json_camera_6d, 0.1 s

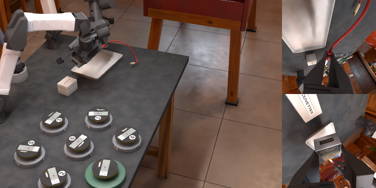R -269 -153 1858, -13 23 96, -73 -68 7, 57. L -167 -236 1999, 10 100 -1, 80 -9 -59, 12. Camera 1115, 1 -81 -59
{"right": {"position": [-0.269, -0.153, 1.858], "rotation": [-0.676, 0.692, -0.253, -0.726, -0.684, 0.070], "gripper": 0.057}, "left": {"position": [-0.167, -0.236, 1.999], "rotation": [0.587, -0.046, 0.809, 0.804, -0.086, -0.588], "gripper": 0.012}}

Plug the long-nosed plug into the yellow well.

{"right": {"position": [-0.269, -0.153, 1.858], "rotation": [-0.676, 0.692, -0.253, -0.726, -0.684, 0.070], "gripper": 0.047}, "left": {"position": [-0.169, -0.234, 1.996], "rotation": [0.598, -0.039, 0.800, 0.796, -0.083, -0.599], "gripper": 0.002}}
